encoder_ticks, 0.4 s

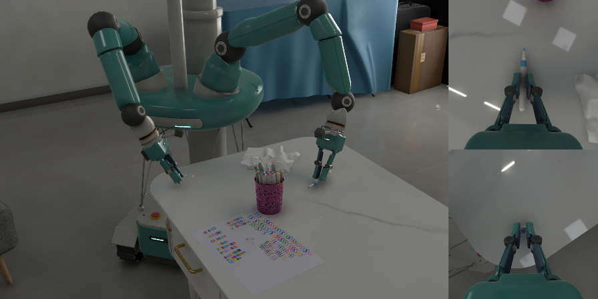R joints -24 70 92 29 23 76, 450 148 37, -10 49 -87, 98 21 0, 11. L joints 70 39 102 48 31 44, 318 564 32, 45 -18 -87, -35 -94 1, 11. Torso joints 343. Camera 1786 806 832, -84 -32 -43, -33 94 -4
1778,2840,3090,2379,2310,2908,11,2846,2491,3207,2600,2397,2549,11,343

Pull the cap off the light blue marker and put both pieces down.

1785,2862,3079,2389,2302,2891,0,2848,2512,3198,2617,2389,2526,0,343
